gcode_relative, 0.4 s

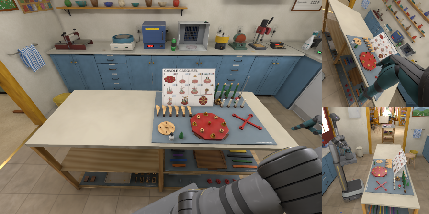R 66 -398 393, 0 0 -100, 100 0 0, 60, tips 13 -11 103, 13 88 104, 5 37 65. Base. Head -23 41. Camera 16 125 737, 70 -30 -65, -39 -92 0

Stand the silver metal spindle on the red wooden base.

G91 G1 X-0.4 Y1.7 Z0.6 A0.0 B0.0 C0.0 S60.2
M100 (middle) 0.5 -0.1 -1.6
M100 (base) 3.0 -14.0 -0.8
